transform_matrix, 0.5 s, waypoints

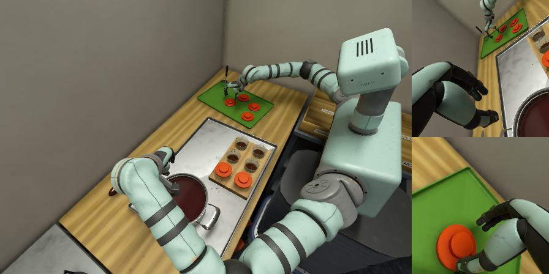R 635 -295 54, 0 -1 -100, 99 -13 0, 56, tips 12 5 105, 18 73 106, 3 73 105. L 520 357 264, 10 -14 -98, -37 91 -17, 27, tips 12 -19 105, 17 -58 105, 4 -59 105. Base. Camera 246 563 772, 36 -54 -76, -84 -54 -2
right matrix: 0.131 0.991 -0.003 0.635 0.991 -0.131 -0.005 -0.295 -0.006 -0.003 -1.000 0.054; gripper: 0.056; thumb: 0.012 0.005 0.105; index: 0.018 0.073 0.106; middle: 0.003 0.073 0.105
left matrix: -0.922 -0.374 0.103 0.520 -0.386 0.911 -0.144 0.357 -0.040 -0.173 -0.984 0.264; gripper: 0.027; thumb: 0.012 -0.019 0.105; index: 0.017 -0.058 0.105; middle: 0.004 -0.059 0.105
base: 0.000 0.000 0.000

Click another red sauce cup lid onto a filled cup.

right matrix: 0.131 0.991 -0.003 0.635 0.991 -0.131 -0.005 -0.293 -0.005 -0.002 -1.000 0.023; gripper: 0.033; thumb: 0.012 0.017 0.105; index: 0.018 0.062 0.106; middle: 0.003 0.061 0.105
left matrix: -0.922 -0.374 0.102 0.521 -0.386 0.911 -0.145 0.357 -0.039 -0.173 -0.984 0.264; gripper: 0.026; thumb: 0.012 -0.020 0.105
